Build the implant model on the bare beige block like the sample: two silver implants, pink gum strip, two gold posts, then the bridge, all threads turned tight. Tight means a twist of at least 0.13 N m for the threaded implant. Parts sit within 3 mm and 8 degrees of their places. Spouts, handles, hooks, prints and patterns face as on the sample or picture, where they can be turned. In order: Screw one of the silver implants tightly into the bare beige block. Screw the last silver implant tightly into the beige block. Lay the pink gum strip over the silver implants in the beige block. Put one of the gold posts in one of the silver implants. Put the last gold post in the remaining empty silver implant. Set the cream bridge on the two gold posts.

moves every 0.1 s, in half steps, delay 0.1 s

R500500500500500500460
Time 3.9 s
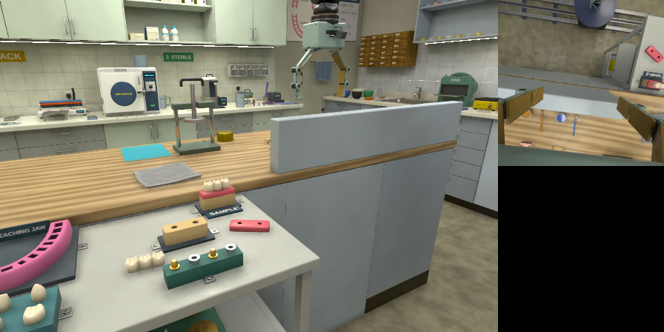C518 R562526517500600500411500455176e603387421

R495502493500498500460
R489504481500496500460
R477506458500492500460
R463508434500488500460
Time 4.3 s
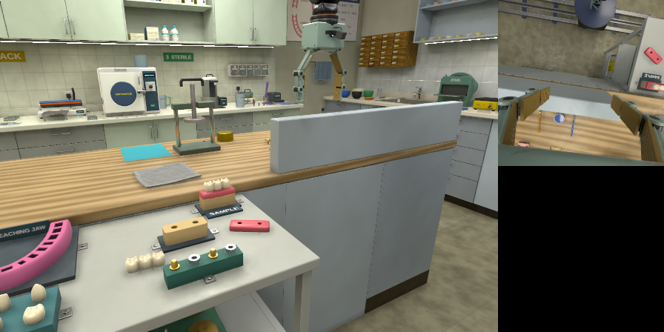C518 R560527513500600500412500452139e602386419

R451512417500482500460
R446514408500476500460
R445516405500472500460
R445514405497470500460
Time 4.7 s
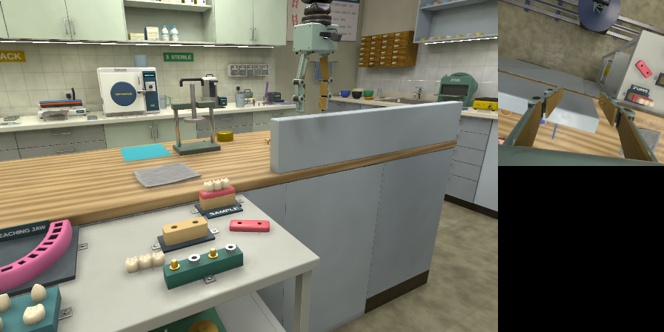C518 R549530494501600501422501438081e598380408

R445516405497468500460
R445518405496468502473
R445518402496468502500
R445520405496468502500
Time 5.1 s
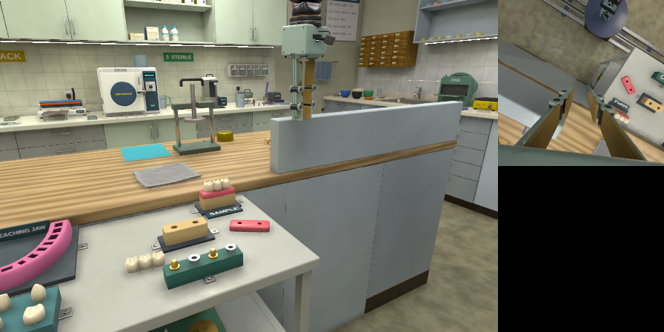C518 R537533474501600501438501421040e593377398

R444522407497468500500
R445520405497468500500
R445522405496468502500
R444524407496468502500
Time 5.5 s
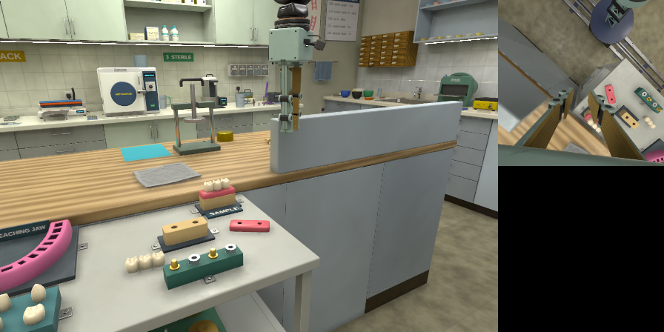C518 R525538453501600502459502409040e587376389

R447526406496468502500
R444528407496468502500
R447530406496468502500
R446532408496468502500
